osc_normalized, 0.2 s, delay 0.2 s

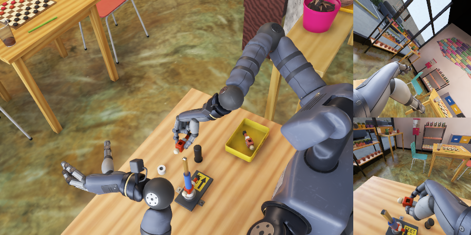R 441 49 234, 3 56 -83, 100 -5 0, 9, tips 16 29 124, 17 61 125, 6 45 63, -10 42 56, -22 42 51. L 557 298 401, 90 -44 -4, -44 -90 2, 96, tips 15 12 123, 21 -106 124, 4 -106 125, -13 -107 122, -28 -104 102. Camera 53 530 1082, 41 -50 -76, -84 -54 -10

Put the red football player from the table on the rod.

[-0.106, 0.104, 0.129, -0.002, -0.002, 0.010, 1.00, 0.000, 0.000, 0.000, 0.000, 0.000, 0.000, 0.000, 0.000, 0.000, 0.000, 0.000, 0.000, 0.000, 0.000, 0.000, 0.000, 0.000, 0.000, 0.000, 0.000, 0.000, -1.00, 0.000, 0.000, 0.000, 0.000, 0.000, 0.000, 0.000, 0.000, 0.000, 0.000, 0.000, 0.000, 0.000, 0.000, 0.000]
